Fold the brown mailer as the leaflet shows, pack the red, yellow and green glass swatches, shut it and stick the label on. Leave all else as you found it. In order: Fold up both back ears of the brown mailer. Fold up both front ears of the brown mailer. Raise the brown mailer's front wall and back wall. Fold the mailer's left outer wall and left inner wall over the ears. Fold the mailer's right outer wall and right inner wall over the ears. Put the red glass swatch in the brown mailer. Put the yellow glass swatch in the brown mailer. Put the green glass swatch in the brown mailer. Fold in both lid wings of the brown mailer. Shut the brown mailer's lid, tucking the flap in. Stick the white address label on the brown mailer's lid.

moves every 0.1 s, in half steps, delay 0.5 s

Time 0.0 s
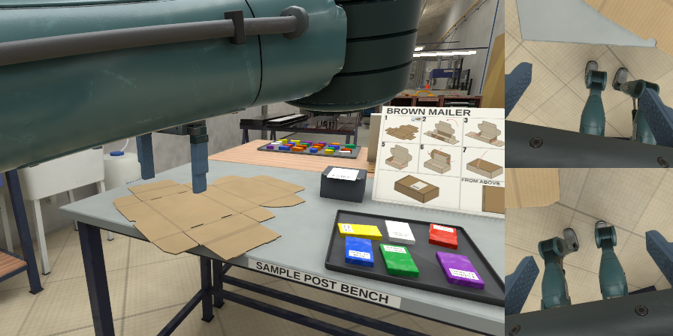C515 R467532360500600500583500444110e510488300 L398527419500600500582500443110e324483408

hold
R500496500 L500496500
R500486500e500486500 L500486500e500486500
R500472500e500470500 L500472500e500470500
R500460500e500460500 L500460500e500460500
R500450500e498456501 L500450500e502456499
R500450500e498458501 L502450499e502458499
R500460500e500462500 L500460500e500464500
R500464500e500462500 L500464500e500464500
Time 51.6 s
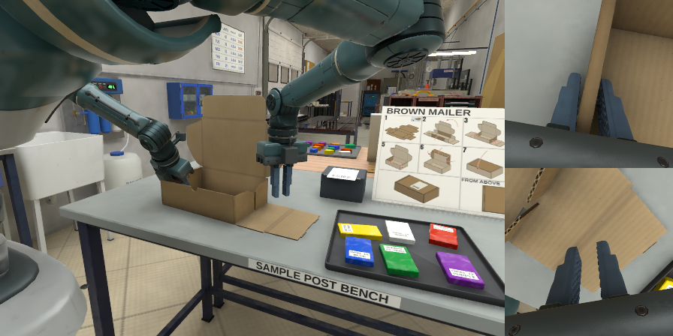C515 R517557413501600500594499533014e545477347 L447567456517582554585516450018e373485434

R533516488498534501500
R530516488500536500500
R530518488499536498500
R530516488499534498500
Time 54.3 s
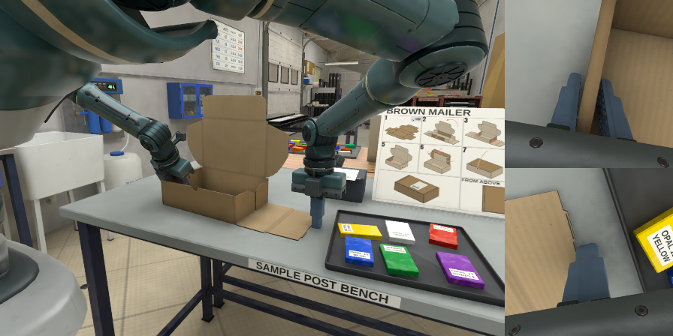C515 R536571403502600499586497450000e548483339 L448567456517582554585515450018e373485434

R484476512516498528500
R478478515516500528500
R477484516516500528500
R477492516514500529500
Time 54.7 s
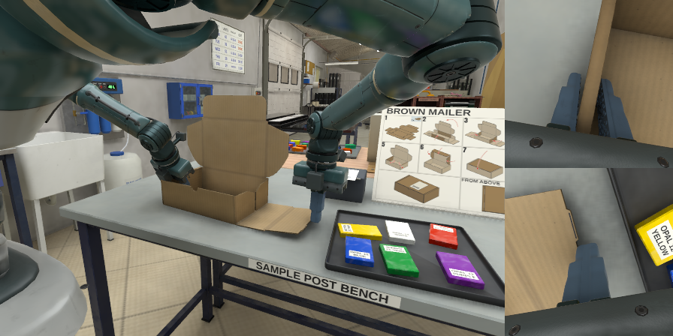C515 R535566403494600504586507450000e551481333 L448567456517582554585515450018e373485434

R477498516513500527500e500512488
R470500520514500524500
R463500523512500521500
R463500523510500517500
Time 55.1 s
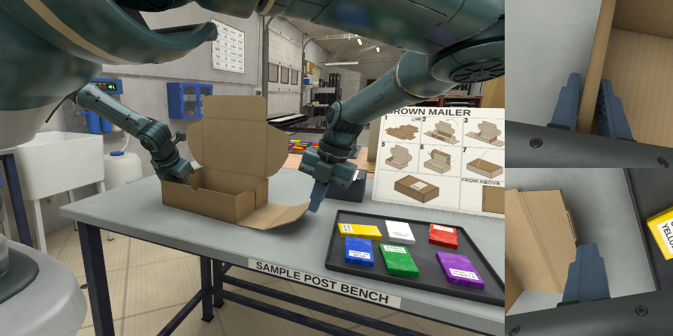C515 R532560405474595515582530452000e553483327 L448567456517582554585515450018e373485434

R468504521507500512500
R482526513502500508500
R489548509500498504500
R498554504
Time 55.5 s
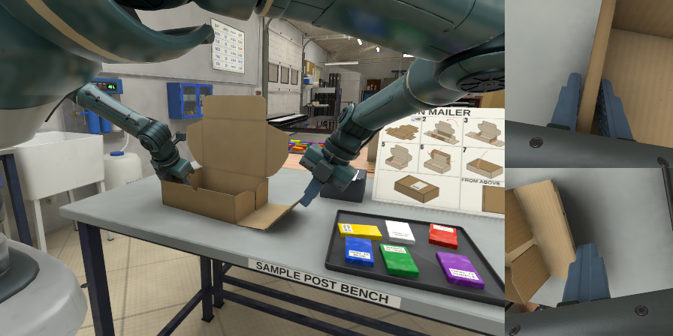C515 R527559408457587525575550456000e553486325 L448567456517582554585515450018e373485434

R498546501500500500510
R493510504503504498509
R491472508509506495518
R482452513512510493500e516466479
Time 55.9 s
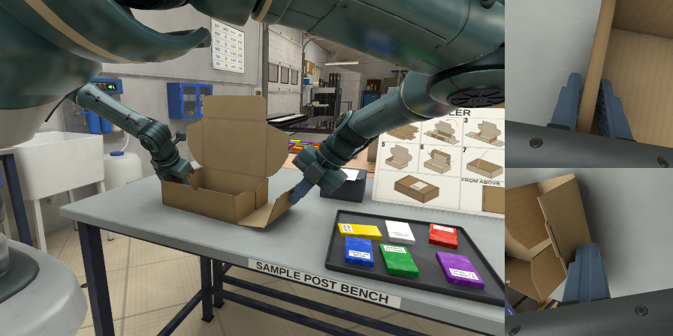C515 R522562411451582529571557458000e551490327 L448567456517582554585515450018e373485434

R471450519514512492521
R461458524515512489500
R456468527515512489516
R454480528516512491500
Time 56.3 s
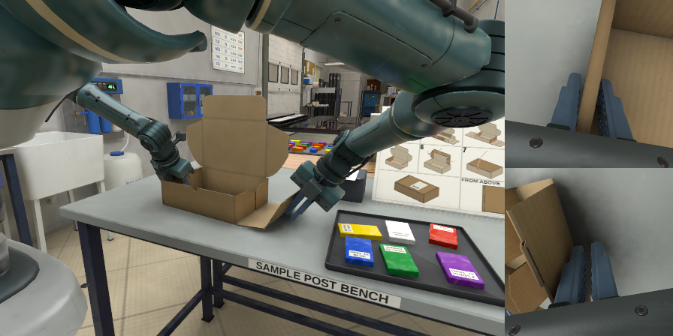C515 R521566412452582531571558459008e551491325 L448567456517582554585515450018e373485434

R452488529516512491511
R454492528512512489500
R454494528509512483507
R458496526504510475500e480508550
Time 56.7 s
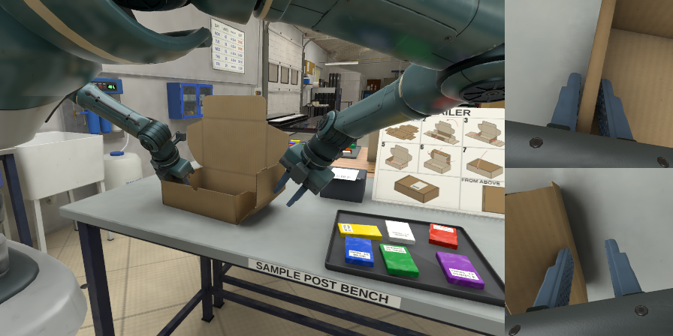C515 R515556416461581545571557459038e553485324 L448567456517582554585515450018e373485434

R458498528498508469503
R466510526494506465500
R477522520490504462500
R491530512490504462500
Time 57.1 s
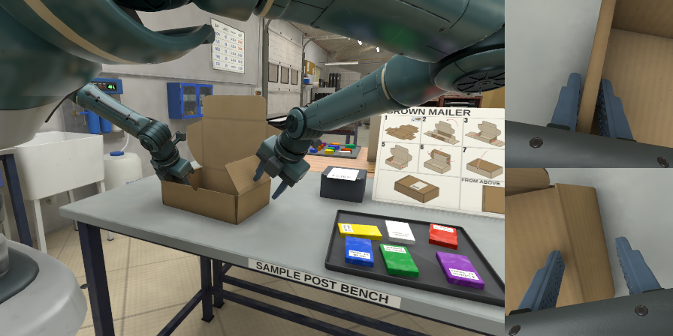C515 R505553421473578556572555458057e552485330 L448567456517582554585515450018e373485434

R498532505491504464500
R504534500488502463500e462504551
R508534498488502463491e461500550
R514530497490500466500
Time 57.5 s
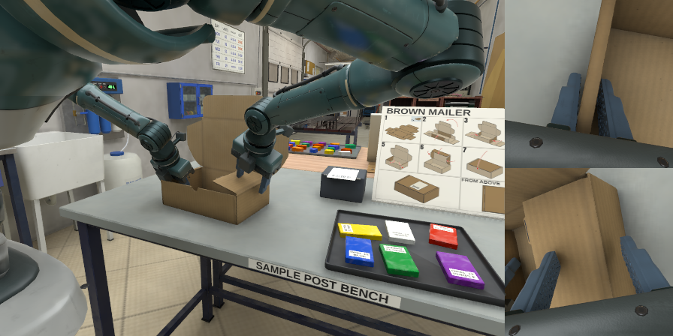C515 R497553426496583556581536454063e545487344 L448567456517582554585515450018e373485434

R518526492489500469482
R520520491490500474500
R521514493491500480484
R527510494493500488500
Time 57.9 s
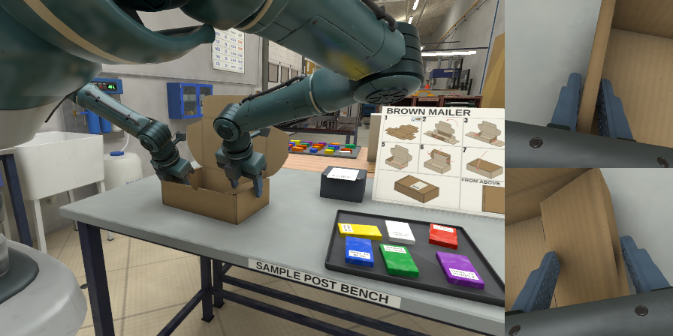C515 R496559427520584550586509450063e537488355 L448567456517582554585515450018e373485434

R532506496493502492490
R534506495492502491500
R531508494490502487500
R527510494491504484500
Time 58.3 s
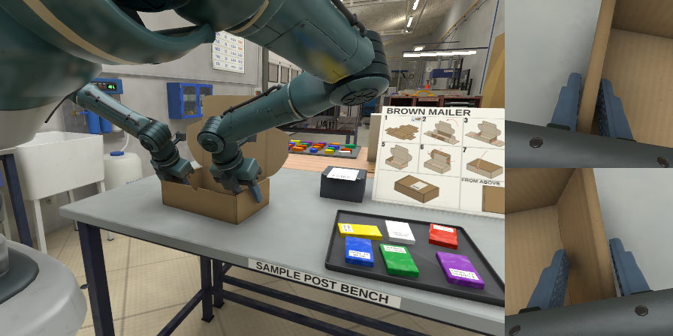C515 R499563425538581545586487451037e532489359 L448567456517582554585515450018e373485434

R526512492492504486500
R526522492492504491495
R526530492
R524538493e491510505
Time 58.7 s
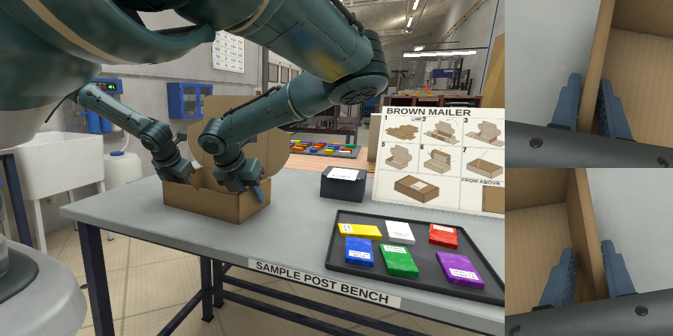C515 R502563425541581543586482452026e533488359 L449567456517582554585515450017e374485434

R524546493
hold
R525538491
hold
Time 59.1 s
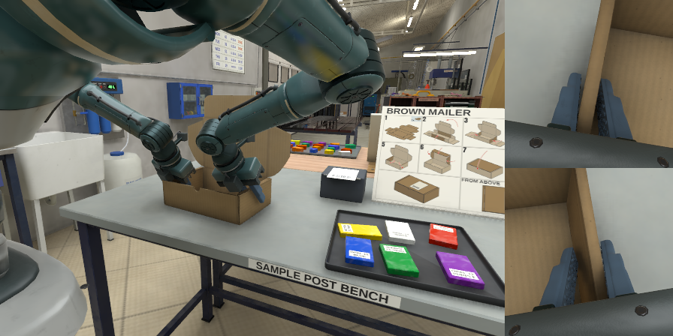C515 R502563424544579542585478453025e532488360 L449567456517582554585515450017e375485434

hold
R518528495
R518532495
R518538495495504496496
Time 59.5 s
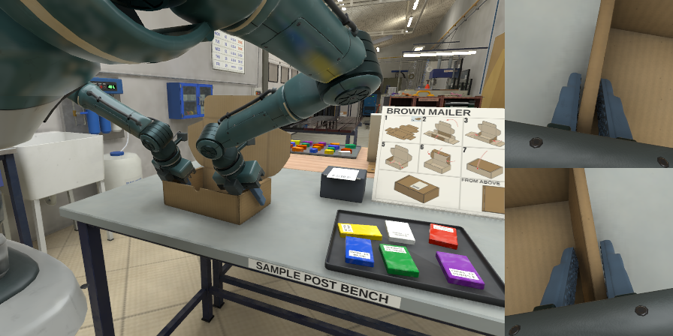C515 R503566424545579541585477452023e531489360 L449567456517582554585515450017e374485434

R518544495495504496490
R518550495
R516554496
R503506505498500501500 L503506505498500501500
R503504505498500501503
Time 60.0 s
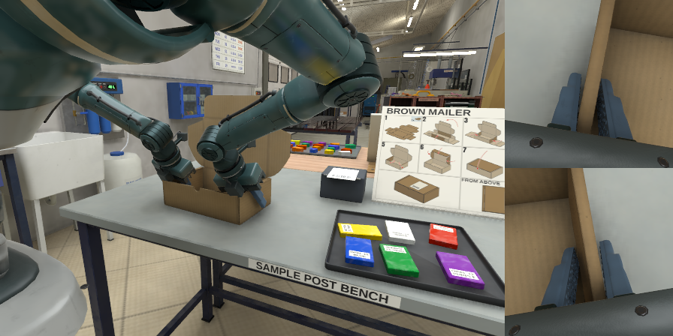C515 R503566424545579541585477452023e531490360 L449567456517582554585515450017e375485434

hold
hold
hold
R507506496500502491500 L497514502
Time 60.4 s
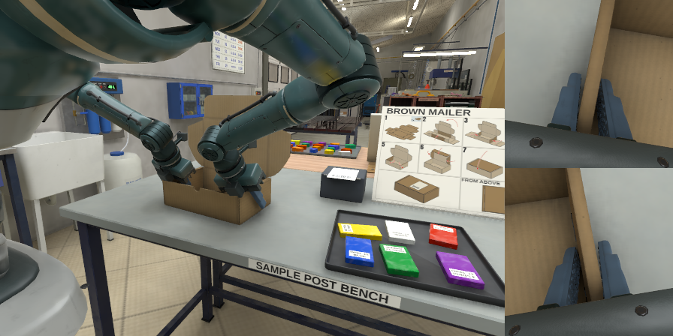C515 R503567424544580540585478451020e532490359 L449567456517582554585515450017e374485434

R513510495500502488500 L495522503
R511518496500502491500 L493524504
R511526496
R511534496
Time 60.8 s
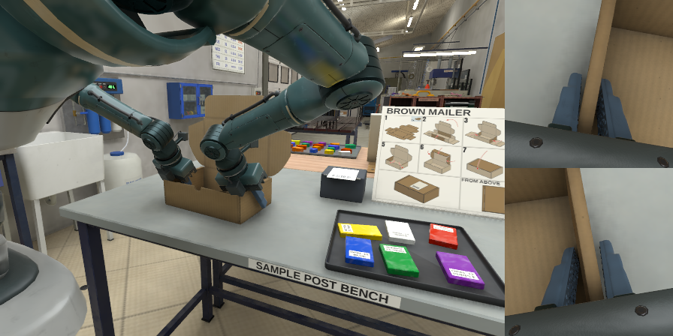C515 R504567425543581540585478452023e531490360 L449567456518583553585513450016e374485434

R513540495
R513544495
R513548495
hold
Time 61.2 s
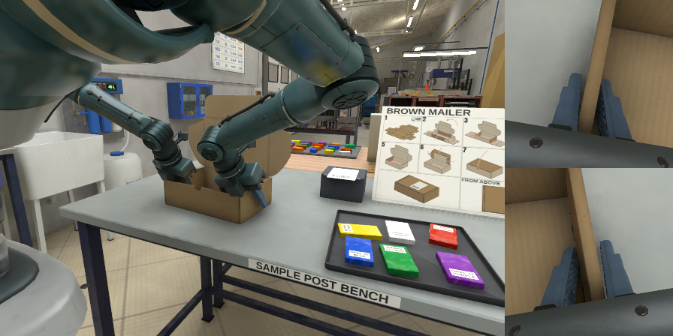C515 R504566424547579540584474452024e530490361 L449567456518583552585513450016e374485434

hold
hold
R512540498504502495500e492514502 L495522503505500504503
R511534499505502497507 L495520503506500503513
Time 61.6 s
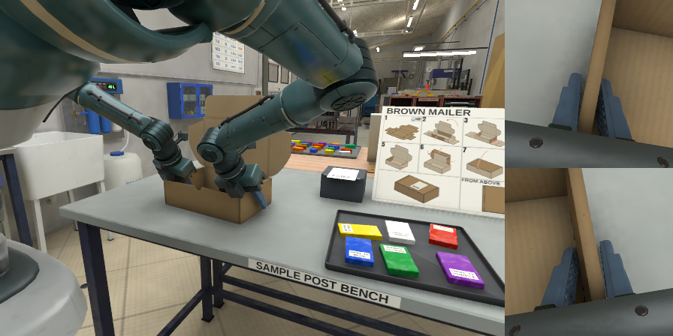C515 R504567424546579539584475452024e530491360 L449567456518583552585513450016e374485434

R506524503508502502500 L496516500509500504500
R503512505512502505507 L497510499511500503506
R503506505511502503500 L499508498508502502500
R505496504509500500505 L498500497505502502505
